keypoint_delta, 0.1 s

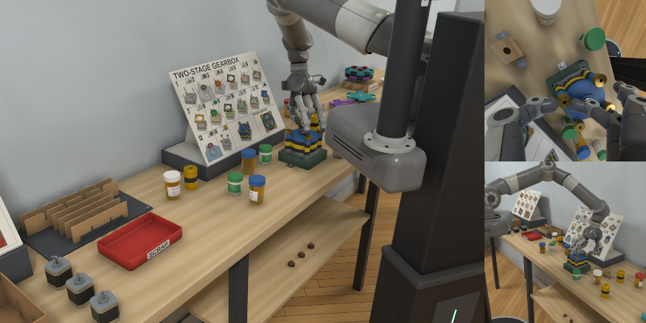R 211 539 1406, 9 97 -22, 34 -24 -91, 18, tips 0 -24 158, 30 95 176, 0 18 160, -30 95 176. Base. Camera 647, 1 44 90, 100 -1 0

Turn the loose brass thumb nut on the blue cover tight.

R514500501489497485458504509t500505498i500500500m500492496r500499500 B500500500
